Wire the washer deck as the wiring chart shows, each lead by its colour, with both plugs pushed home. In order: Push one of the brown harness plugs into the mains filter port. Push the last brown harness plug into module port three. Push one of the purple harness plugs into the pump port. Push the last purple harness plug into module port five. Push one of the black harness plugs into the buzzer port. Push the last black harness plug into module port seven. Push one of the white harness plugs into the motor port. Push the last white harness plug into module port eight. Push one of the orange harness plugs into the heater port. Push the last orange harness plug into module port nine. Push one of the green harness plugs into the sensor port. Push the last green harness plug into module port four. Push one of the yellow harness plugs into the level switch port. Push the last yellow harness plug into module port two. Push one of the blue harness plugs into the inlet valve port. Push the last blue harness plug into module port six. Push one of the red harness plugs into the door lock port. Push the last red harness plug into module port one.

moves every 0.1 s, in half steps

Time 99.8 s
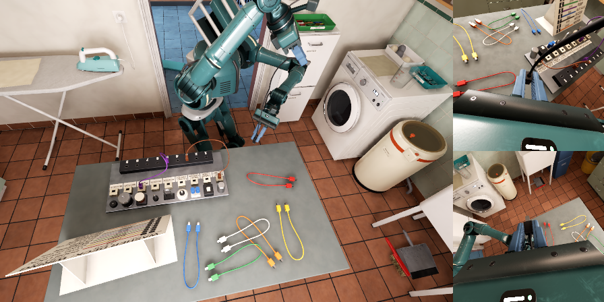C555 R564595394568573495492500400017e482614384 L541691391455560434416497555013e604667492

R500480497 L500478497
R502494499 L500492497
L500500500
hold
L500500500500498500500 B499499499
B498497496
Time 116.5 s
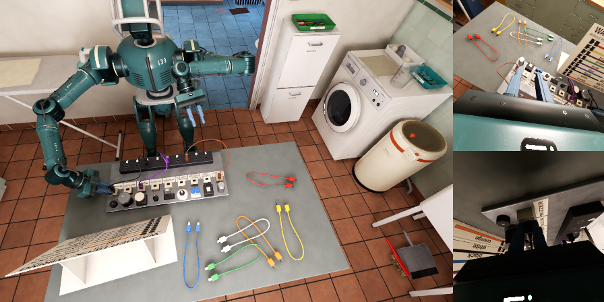C555 R386732345557582509484500599017e325676407 L482667389535566433411500454028e530643458

hold
hold
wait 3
R498496501500500500513
hold
hold
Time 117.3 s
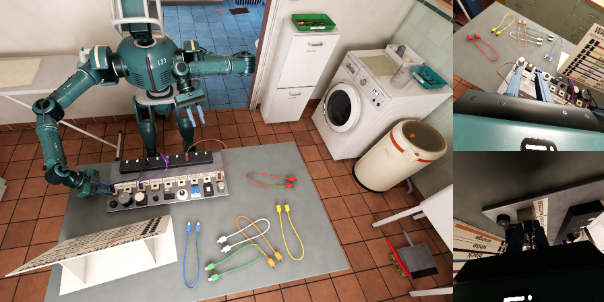C555 R386732345556582509485500599027e325675408 L482667389535566433411500454028e530643458

hold
R497496500
R492484499
R486462498
R480442497e488468504
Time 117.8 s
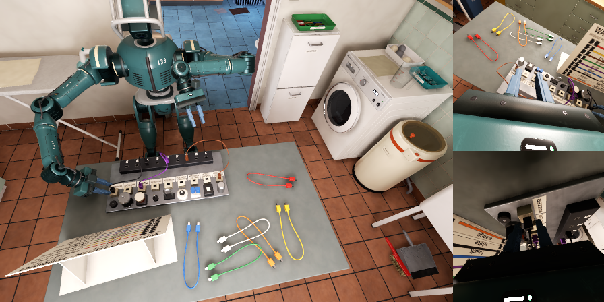C555 R385729344556582509484500599030e324674408 L482667389535566433411500454028e530643458

R482420496e492458503 Le500494503
R490400497
R497392502500496503500
R498398511498490507500
R496418525493480515510
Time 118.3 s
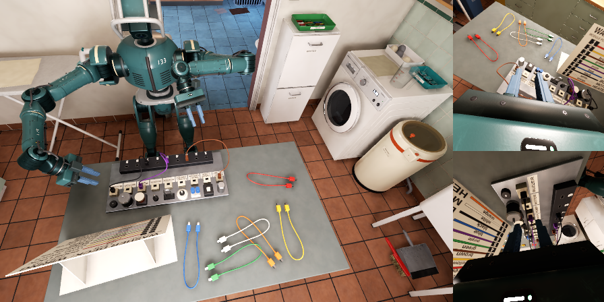C555 R382702345554584510481501598030e323661409 L482667389535566433411500454028e530642458

R493446545489466525500
R490466554482454533500
R490474554478448534500
R491476549475446533500
R492474540472446533500
